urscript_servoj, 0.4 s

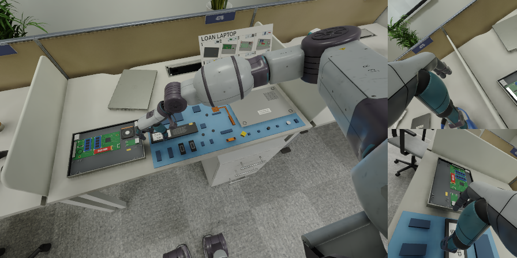R joints 99 36 -107 109 71 -33 7, 569 55 802, -9 4 -100, 31 95 1, 52, tips 21 7 153, 22 104 154, 9 54 93. L joints 34 50 18 106 52 -88 2, 642 580 1021, 0 0 -100, -100 0 0, 119, tips 21 13 152, 30 -130 154, 6 -130 154. Torso joints 483. Base. Head -17 58. Camera 180 -20 1432, 51 -15 -85, -29 -96 0
servoj([1.7214, 0.6279, -1.8688, 1.8947, 1.2443, -0.5697, 0.1256]) # right
rq_move(144) # right
set_thumb([0.021, 0.007, 0.153]) # right
set_index([0.022, 0.104, 0.154]) # right
set_middle([0.009, 0.054, 0.093]) # right
servoj([0.5987, 0.8767, 0.3078, 1.8554, 0.9159, -1.5434, 0.0309]) # left
rq_move(0) # left
set_thumb([0.021, 0.013, 0.152]) # left
set_index([0.030, -0.130, 0.154]) # left
set_middle([0.006, -0.130, 0.154]) # left
set_torso([0.483])
set_base([0.000, 0.000, 0.0000])
set_head([-0.2896, 1.0086])

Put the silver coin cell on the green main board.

servoj([1.7004, 0.8539, -1.8800, 2.0037, 1.1710, -0.5346, 0.1791]) # right
rq_move(195) # right
set_thumb([0.024, 0.024, 0.133]) # right
set_index([0.025, 0.087, 0.135]) # right
servoj([0.5944, 0.8753, 0.3048, 1.8536, 0.9121, -1.5417, 0.0297]) # left
set_torso([0.485])
set_base([0.000, 0.000, 0.0001])
